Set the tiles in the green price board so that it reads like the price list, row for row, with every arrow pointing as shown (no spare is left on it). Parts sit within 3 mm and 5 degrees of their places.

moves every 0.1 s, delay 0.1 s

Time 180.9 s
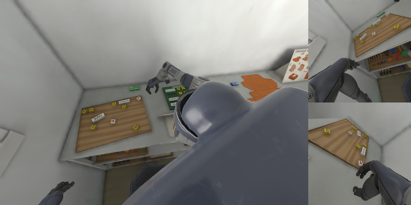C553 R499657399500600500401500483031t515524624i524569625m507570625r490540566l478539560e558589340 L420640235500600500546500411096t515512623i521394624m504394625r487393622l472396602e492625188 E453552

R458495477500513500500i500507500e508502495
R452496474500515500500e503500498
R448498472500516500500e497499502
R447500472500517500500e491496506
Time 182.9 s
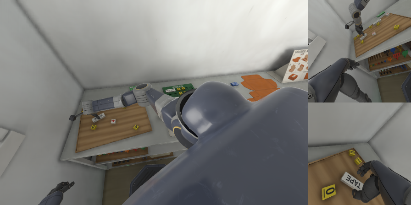C553 R398665347501600500439501579047t515516624i524578625m507578625r490540566l478539560e491593333 L421640235500600500546500411096t515512623i521394624m504394625r487393622l472396602e494625188 E453552

hold
hold
R501499499
hold
hold
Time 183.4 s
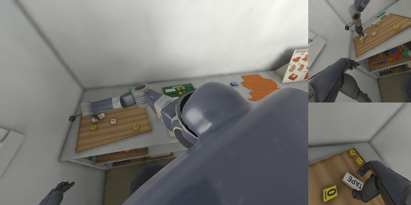C553 R397666347500600500439501579047t515516624i524578625m507578625r490540566l478539560e490594332 L421640235500600500546500411096t515512623i521394624m504394625r487393622l472396602e493625188 E453552

hold
hold
hold
R501499500
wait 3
R501506500501500501500
R501512500
R501512500
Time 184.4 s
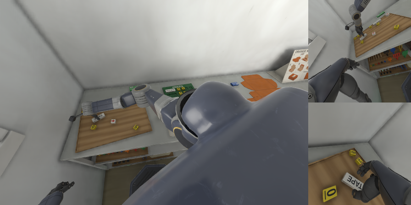C553 R397667348500600500439500579047t515516624i524578625m507578625r490540566l478539560e490594332 L421640235500600500546500411096t515512623i521394624m504394625r487393622l472396602e493625188 E453552

R501509500
R500504499
hold
hold
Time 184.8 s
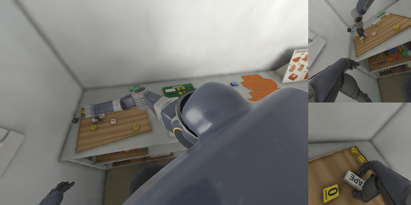C553 R397671348500600500439500579047t515516624i524578625m507578625r490540566l478539560e489596330 L421640235500600500546500411096t515512623i521394624m504394625r487393622l472396602e493625188 E453552

hold
R501500500500501500500t500509500i500492500m500492500
Rt500512500i500488500m500489500
R501500499m500489500
Rt501508498i499496499m499497499l501500499
